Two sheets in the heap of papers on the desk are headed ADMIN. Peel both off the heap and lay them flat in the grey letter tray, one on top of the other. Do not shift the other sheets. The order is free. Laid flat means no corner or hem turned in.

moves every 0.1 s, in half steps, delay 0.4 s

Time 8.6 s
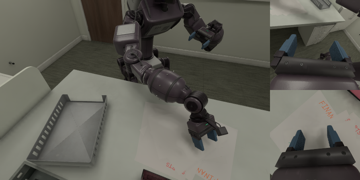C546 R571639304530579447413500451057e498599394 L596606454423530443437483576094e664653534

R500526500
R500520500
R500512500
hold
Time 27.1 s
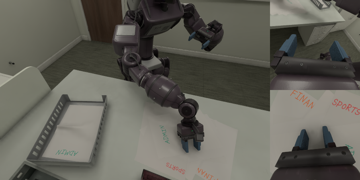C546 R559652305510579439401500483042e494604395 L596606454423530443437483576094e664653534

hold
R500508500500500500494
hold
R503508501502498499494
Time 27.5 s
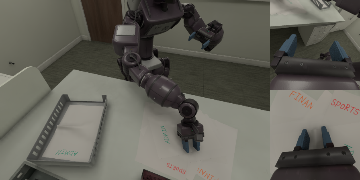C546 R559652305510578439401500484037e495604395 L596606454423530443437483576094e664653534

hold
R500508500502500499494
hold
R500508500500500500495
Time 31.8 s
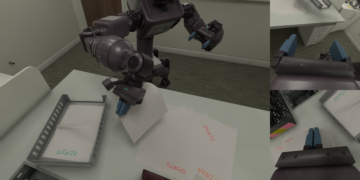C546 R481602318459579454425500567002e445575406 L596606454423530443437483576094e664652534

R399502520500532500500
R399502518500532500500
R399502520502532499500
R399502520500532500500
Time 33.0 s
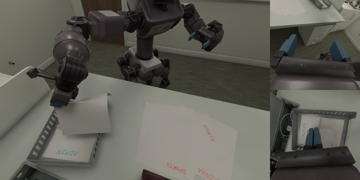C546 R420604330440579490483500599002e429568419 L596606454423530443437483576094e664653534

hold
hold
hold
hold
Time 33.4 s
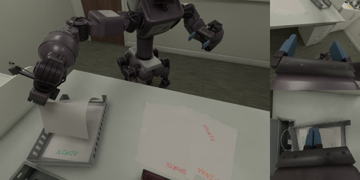C546 R404604333439579501501500600002e428569420 L596606454423530443437483576094e664653534

hold
R504500499
hold
R504500501
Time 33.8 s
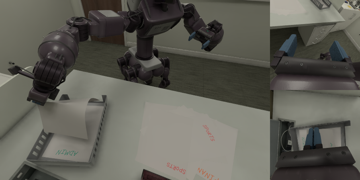C546 R404604333439579501501500600002e428569420 L596606454423530443437483576094e664653534

hold
R500500500
hold
hold
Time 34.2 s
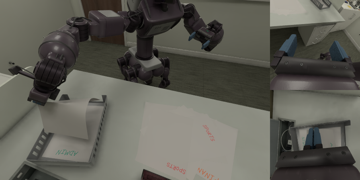C546 R404604333439579501501500600002e428569419 L596606454423530443437483576094e664653534

hold
hold
hold
R498532501
R497562499
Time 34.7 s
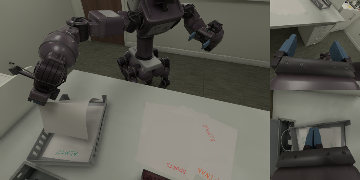C546 R405604333439579501501500600002e428569419 L596606454423530443437483576094e664653534

R497580499
R497576499
R498570501
R498568501
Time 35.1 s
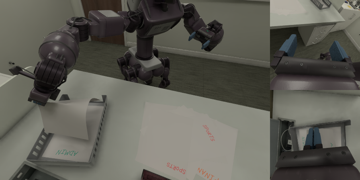C546 R404606333439579501501500600002e428569419 L596606454423530443437483576094e664652534

R500568500e507516489
R500562500
R502554499
R500552500
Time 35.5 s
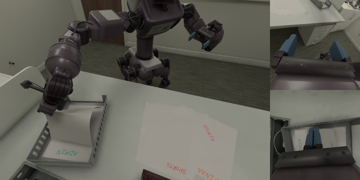C546 R404621333439579501501500600002e428573418 L596606454423530443437483576094e664653534

R500550500
R500544500
R500538500
R500532500
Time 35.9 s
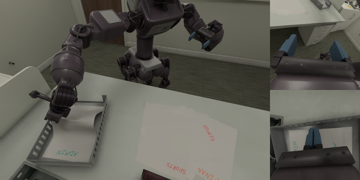C546 R404635333439579501501500600002e430577417 L596606454423530443437483576094e664652534

R500520500
hold
hold
hold
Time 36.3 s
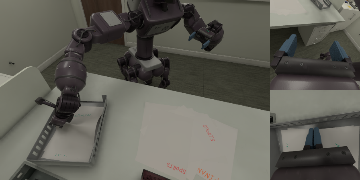C546 R404644333439579501501500600002e431581415 L596606454423530443437483576094e664652534

hold
hold
R498500501
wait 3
R501500497500494500500
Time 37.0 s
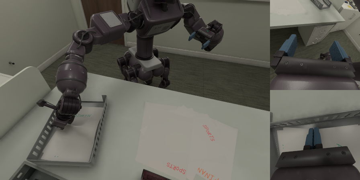C546 R404647333439579501501500600002e431583415 L596606454423530443437483576094e664652534

R502500493500488500500
R501500496500490500500
hold
hold
hold
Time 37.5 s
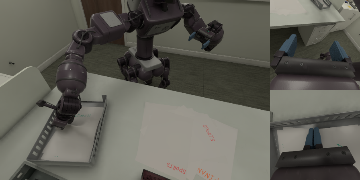C546 R404647332439579499498500600002e431583415 L596606454423530443437483576094e664652534

hold
R499498498500500500540
hold
R500500500
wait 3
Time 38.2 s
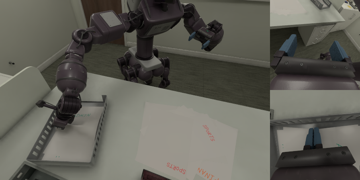C546 R404647332439579497495500600002e431582416 L596606454423530443437483576094e664652534

hold
hold
R500486500500500500505
R500462500
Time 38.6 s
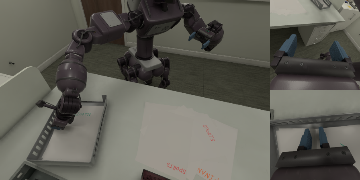C546 R404647332439579497495500600038e431582416 L596606454423530443437483576094e664652534

R500440500500500500506
R500432500
R502428499500500500508
R502420499
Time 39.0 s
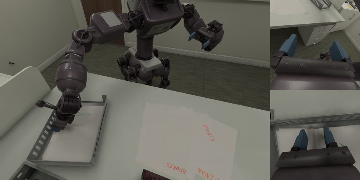C546 R404646332439579497495500600047e431582416 L596606454423530443437483576094e664653534

R509414501500500500510
R520412502
R536416501500500500512
R551420502
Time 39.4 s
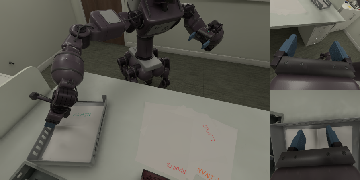C546 R404630332439579497495500600061e428574419 L596606454423530443437483576094e664652534

R562426503500500500511
R566430504
R551448502
R525474500
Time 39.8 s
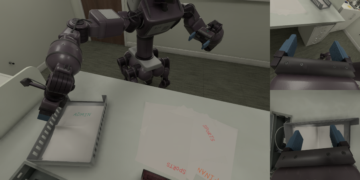C546 R409612332439579497495500600083e428569420 L596606454423530443437483576094e664652534

hold
R500502500
hold
hold
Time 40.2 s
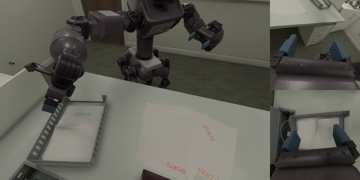C546 R420600333439579496495501600094e429568419 L596606454423530443437483576094e664652534

hold
hold
hold
hold
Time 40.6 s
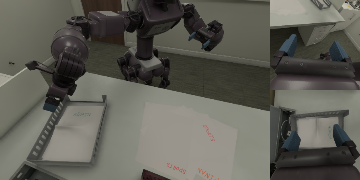C546 R421599333439579496495500600094e429568419 L596606454423530443437483576094e664652534

hold
hold
hold
hold
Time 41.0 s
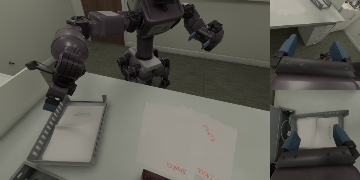C546 R421599333439579497495500600094e429568419 L596606454423530443437483576094e664652534

hold
hold
hold
hold
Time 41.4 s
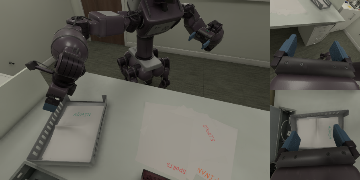C546 R421599333439579497495500600094e429568419 L596606454423530443437483576094e664652534

done
